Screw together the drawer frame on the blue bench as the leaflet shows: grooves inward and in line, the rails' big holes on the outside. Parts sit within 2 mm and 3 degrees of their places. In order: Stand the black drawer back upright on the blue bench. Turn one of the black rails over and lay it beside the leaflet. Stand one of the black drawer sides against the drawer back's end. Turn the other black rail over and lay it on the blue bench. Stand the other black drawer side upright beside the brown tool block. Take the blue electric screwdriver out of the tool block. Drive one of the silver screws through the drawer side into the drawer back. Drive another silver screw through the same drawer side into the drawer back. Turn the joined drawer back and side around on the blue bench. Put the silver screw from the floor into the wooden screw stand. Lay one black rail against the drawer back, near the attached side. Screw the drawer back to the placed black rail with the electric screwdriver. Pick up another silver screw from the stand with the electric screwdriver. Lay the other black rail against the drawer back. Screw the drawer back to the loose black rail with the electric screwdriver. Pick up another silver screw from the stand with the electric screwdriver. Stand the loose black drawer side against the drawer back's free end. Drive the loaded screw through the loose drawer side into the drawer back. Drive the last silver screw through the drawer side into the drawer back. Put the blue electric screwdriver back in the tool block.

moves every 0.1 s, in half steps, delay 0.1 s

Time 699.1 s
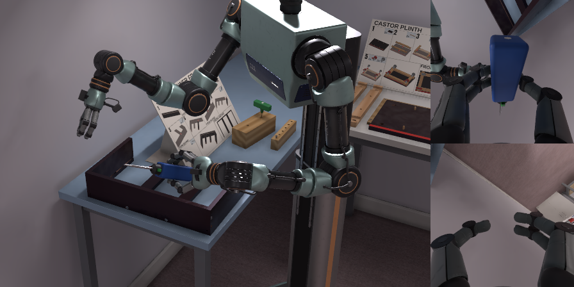C530 R399735664465582454533465412035t500473629i512526631m488526631e481730719 L468745635423529556490582443035t500529646i512476645m488477645e587746629

L496488502
hold
hold
hold
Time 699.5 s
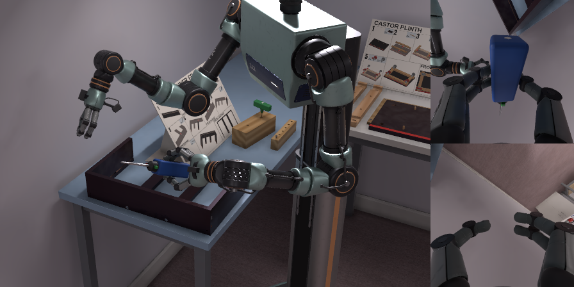C530 R399735664465581454533464413035t500473629i512526631m488526631e481730719 L467743635421526555489583445035t500529646i512476645m488477645e585747630

hold
hold
L502496502
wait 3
R502494502 L504494500
R502482502e498484500 L502482500e498486496
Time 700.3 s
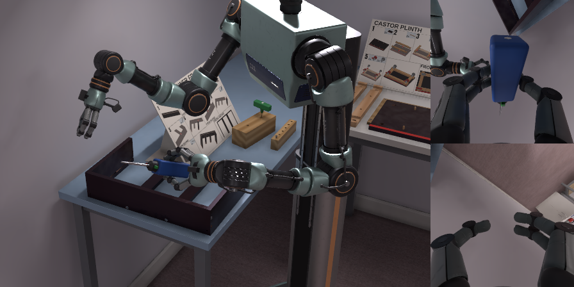C530 R399735664465581454533464413035t500473629i512526631m488526631e481730719 L467743635421527555489583445035t500529646i512476645m488477645e585747631

R502466502e498466500 L502466502e496468498
R504452500e498454498 L502452502e496456500
R504454502e498454498 L504452502e498456498
R504458502e500456500 L504458502e498458498
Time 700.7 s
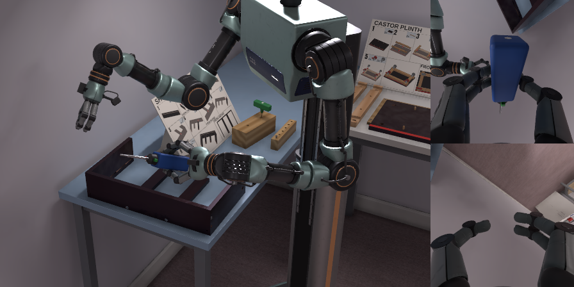C530 R399728664465581454533464413035t500473629i512526631m488526631e480725719 L467736635421526555489583445035t500529646i512476645m488477645e585742630

R502474502e498470502 L502472502e496470500
L502490502
hold
hold
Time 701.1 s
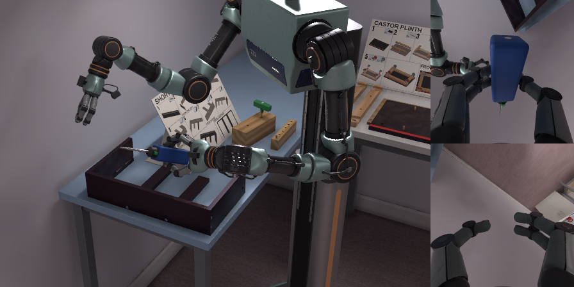C530 R399724664465581454533464413035t500473629i512526631m488526631e481719719 L467732635421527555489583445035t500529646i512476645m488477645e585735630

hold
hold
Lt500460482i500533484 B499499498
B496496491
B493491481
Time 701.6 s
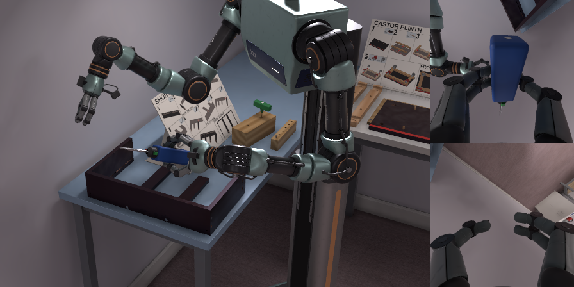C530 R399724664465581454533464413035t500473629i512526631m488526631e481719720 L467732635421526556489583445035t500529646i512476645m488477645e585736631

B489486470
B485481459
B481478451
B477474443
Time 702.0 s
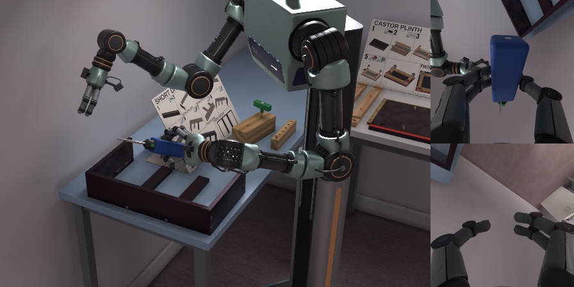C530 R399724683461581457526465410035t500473629i512526631m488526631e484719733 L464732649426526562485583446035t500529646i512477645m488477644e582736636

B474471435
B473469429
B470467423
B468466420
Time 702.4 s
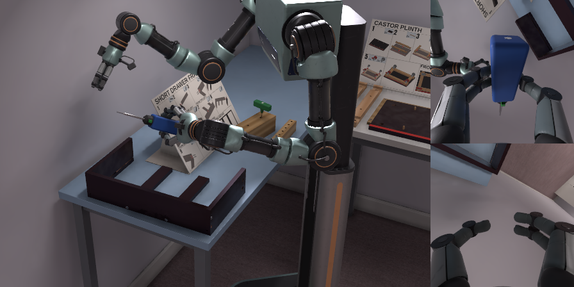C530 R404724729454581464509464407035t500473629i512526631m488526631e497719761 L461732683438526574475583450035t500529646i512477645m488477644e575736648

B467465418
B468464417
L506496498500500500500 B468464417
L504496498 B468465419
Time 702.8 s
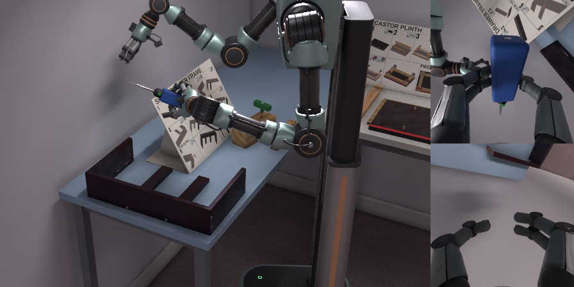C530 R422724785447581476487464407035t500473629i512526631m488526631e520719794 L467732727458527587464583457035t500529646i512477645m488477644e569736666

L502496498 B469467423
B471468425
B473470430
B476473438
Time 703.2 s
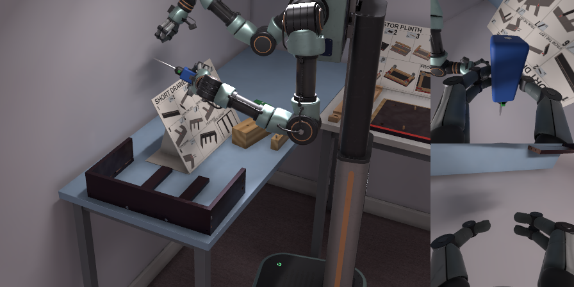C530 R452724833443581489466464413035t500473629i512526631m488526631e550719820 L483732767478527594455583466035t500529646i512477645m488477644e568736684

B480477448
B483480455
B487484464
B491488474
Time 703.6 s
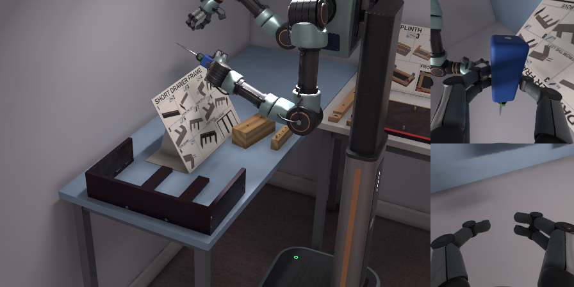C530 R480724863442581498453464419035t500473629i512526631m488526631e573719833 L499732792494527596450583474035t500529646i512477645m488477644e569736696

B495493485
hold
hold
hold
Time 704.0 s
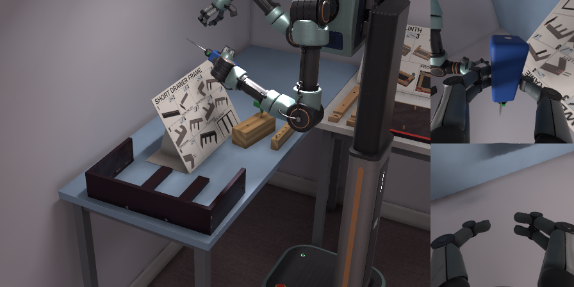C530 R490724871442581501449464422035t500473629i512526631m488526631e581719837 L505732799499527596449583476035t500529646i512477645m488477644e570736700

hold
hold
hold
hold
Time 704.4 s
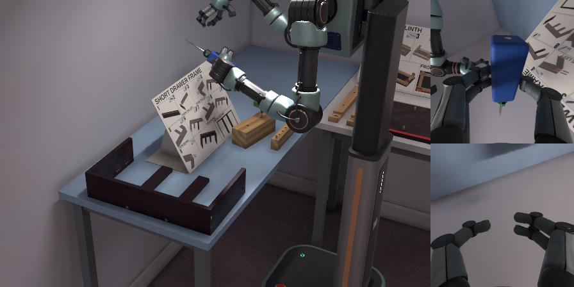C530 R488724870442581501449465422035t500473629i512526631m488526631e581719837 L504732798499527596449583476035t500529646i512477645m488477644e570736700

hold
hold
hold
L512498496500500488500
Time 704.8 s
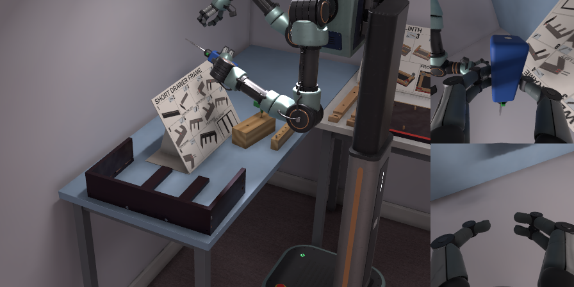C530 R489724870442581501449464422035t500473629i512526631m488526631e581719837 L505732799499527596449583476035t500529646i512477645m488477644e570736700

L526498494498498474500
L546500490496498454500
L560500486494498438500
L570500482492496426500
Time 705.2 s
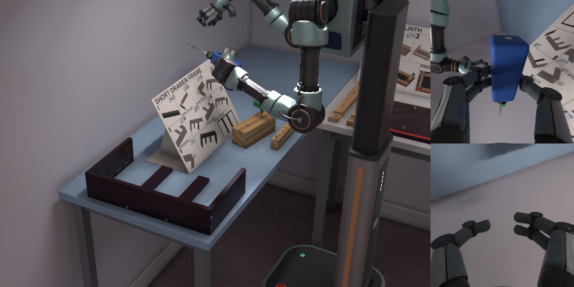C530 R489724870442581501449464422035t500473629i512526631m488526631e581719837 L507732798501527596460588475035t500529646i512477645m488477644e573735699

L572498480490496422500
L574500478488496420500
L572504478484496422500
L570514478482496422500
